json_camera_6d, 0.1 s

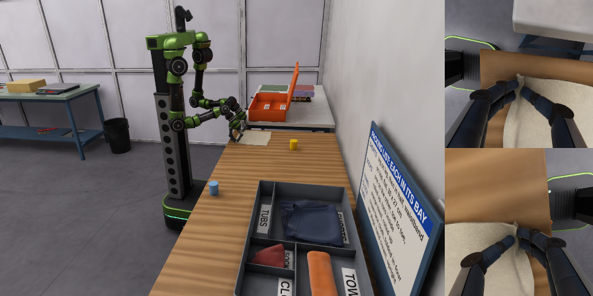R 98 -59 2076, 8 91 42, -94 -7 34, 5, tips 0 -15 144, 12 7 147, -12 8 147. L 151 -141 2245, 9 90 43, 98 1 -22, 5, tips 0 12 145, 12 -9 147, -12 -12 146. Base. Camera 849, -5 -90 -42
{"right": {"position": [0.098, -0.059, 2.076], "rotation": [-0.335, 0.417, -0.845, -0.939, -0.071, 0.337], "gripper": 0.005, "thumb": [0.000, -0.015, 0.144], "index": [0.012, 0.007, 0.147], "middle": [-0.012, 0.008, 0.147]}, "left": {"position": [0.151, -0.141, 2.245], "rotation": [0.203, -0.438, 0.876, 0.975, 0.009, -0.221], "gripper": 0.005, "thumb": [0.000, 0.012, 0.145], "index": [0.012, -0.009, 0.147], "middle": [-0.012, -0.012, 0.146]}, "base": [0.000, 0.000, 0.000]}

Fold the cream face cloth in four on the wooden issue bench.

{"right": {"position": [0.100, -0.056, 2.077], "rotation": [-0.335, 0.415, -0.846, -0.939, -0.075, 0.335], "gripper": 0.004, "thumb": [0.000, -0.018, 0.146], "index": [0.012, 0.001, 0.147], "middle": [-0.012, 0.002, 0.147]}, "left": {"position": [0.152, -0.138, 2.247], "rotation": [0.202, -0.439, 0.876, 0.976, 0.016, -0.217], "gripper": 0.000, "thumb": [0.000, 0.009, 0.146], "index": [0.012, -0.003, 0.147], "middle": [-0.012, -0.008, 0.147]}, "base": [0.000, 0.000, 0.000]}
